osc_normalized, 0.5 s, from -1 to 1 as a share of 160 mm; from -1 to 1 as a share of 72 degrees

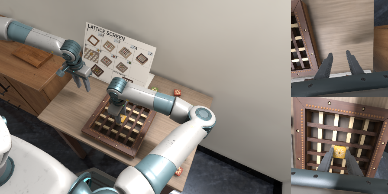R 469 -49 53, 0 0 -100, -100 1 0, 39. L 521 200 98, 0 0 -100, 0 100 0, 45. Base. Camera 98 -303 940, 51 18 -84, 41 -91 5

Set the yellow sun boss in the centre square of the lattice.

[0.000, -0.002, -0.027, 0.000, 0.000, 0.000, 0.17, 0.000, 0.000, 0.000, 0.000, 0.000, 0.000, 0.30, 0.000, 0.000, 0.000]
